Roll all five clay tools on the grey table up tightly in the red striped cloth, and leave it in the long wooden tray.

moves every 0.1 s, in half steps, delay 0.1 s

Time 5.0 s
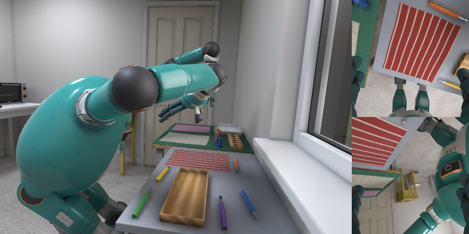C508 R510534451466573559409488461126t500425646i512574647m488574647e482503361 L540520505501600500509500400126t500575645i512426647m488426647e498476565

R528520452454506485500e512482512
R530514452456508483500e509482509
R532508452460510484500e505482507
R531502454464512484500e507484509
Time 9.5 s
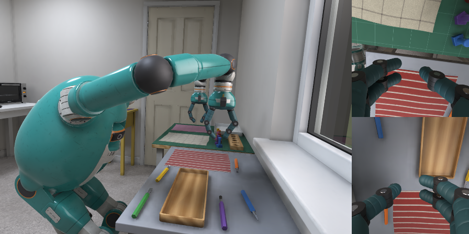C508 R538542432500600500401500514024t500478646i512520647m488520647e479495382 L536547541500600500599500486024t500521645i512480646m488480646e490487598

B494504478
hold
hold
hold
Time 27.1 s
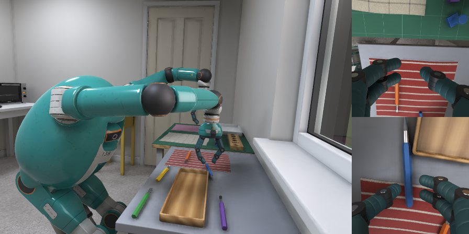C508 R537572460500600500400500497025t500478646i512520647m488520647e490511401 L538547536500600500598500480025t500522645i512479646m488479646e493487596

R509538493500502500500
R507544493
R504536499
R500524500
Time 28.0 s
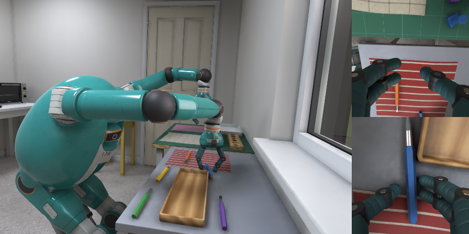C508 R539581459500600500400500498024t500479645i512520646m488520646e491516401 L538547536500600500598500480025t500522645i512479646m488479646e493487596

R500500500m500495500
R500498500t500505500i500495500m500495500
Rt500505500i500495500m500495500
Rt500505500i500495500m500495500
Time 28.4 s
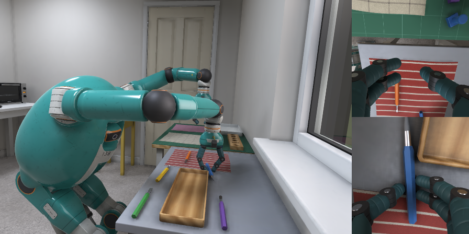C508 R539581459500600500400500498013t500484645i512514647m488514647e491516401 L538547536500600500598500480025t500522645i512479646m488479646e493487596

Rt500501500i500499500m500499500
Rt500504498i500497498m500497498
Rt500507497i500495498m500495498
Rt500508497i500494498m500495498
R500498500t500508497m500494498
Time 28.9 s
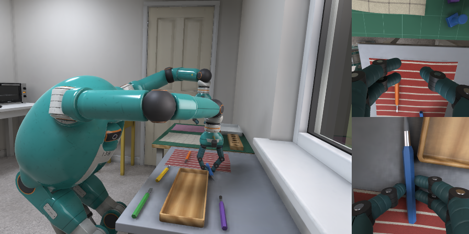C508 R539581459500600500400500498010t500486646i512513647m488513646e491516401 L538547536500600500598500480025t500522645i512479646m488479646e493487596

R500494500i500494498
R500488500
R500472500
R497458504
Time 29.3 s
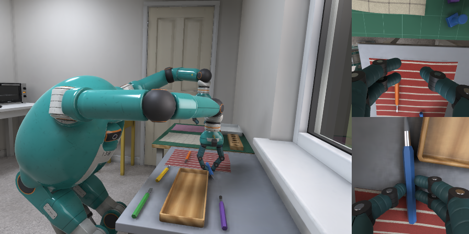C508 R539579459500600500400500498010t500486645i512513647m488513646e491514401 L538547536500600500598500480025t500522645i512479646m488479646e493487596

R494454527500504500500
R487460557500508500500
R480476586500514500500
R475494605500518500500e519490572
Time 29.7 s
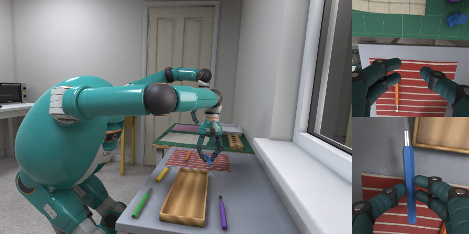C508 R537570467500600500400500502010t500486645i512513647m488513646e493510408 L538547536500600500598500480025t500522645i512479646m488479646e493487596

R474502613500518500500e519490586
R477504610500518500500
R481512596500514500500
R482526576500510500500
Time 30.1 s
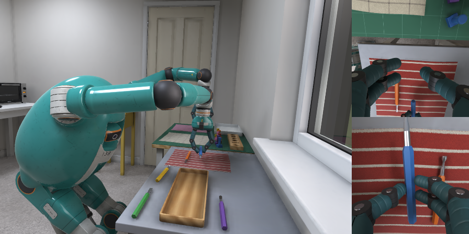C508 R531570490500600500401500516010t500486645i512513647m488513646e496509427 L538547536500600500598500480025t500522645i512479646m488479646e493487596

R489538543
R498544514
R502538500502502500500
R500526500
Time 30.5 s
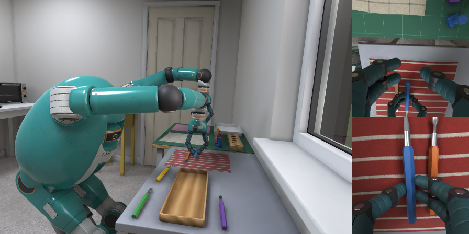C508 R529578498500600500402500519010t500486645i512513647m488513646e496514432 L538547536500600500598500480025t500522645i512479646m488479646e493487596

R500514500
R500504500
hold
hold
R500504500
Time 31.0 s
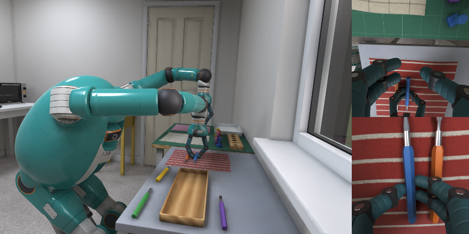C508 R529581498500600500402500520010t500486645i512513647m488513646e496515431 L538547536500600500598500480025t500522645i512479646m488479646e493487596

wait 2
R500502500t500506497i500495498m500495498 Lt500509500i500491500m500491500
R500500500t500501499i500500499m500500499 Lt500517500i500482500m500482500
Rt500495500i500505500m500505500 Lt500524500i500476500m500476500
R500494500t500494500i500506500m500506500 Lt500526500i500473500m500473500
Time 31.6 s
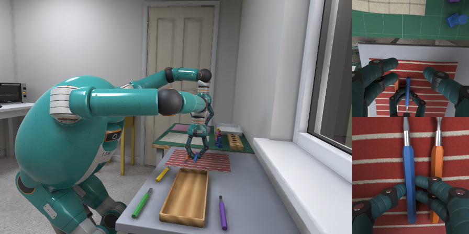C508 R529581498500600500402500520010t500486645i512513646m488513646e496515431 L538547536500600500598500480041t500530645i512472647m488472647e493487596

R500476500t500494500i500506500m500506500 Lt500524500i500476500m500475500
R497456495i500503500m500503500
R482450471 Li500492499m500492499
R464458444500502500500
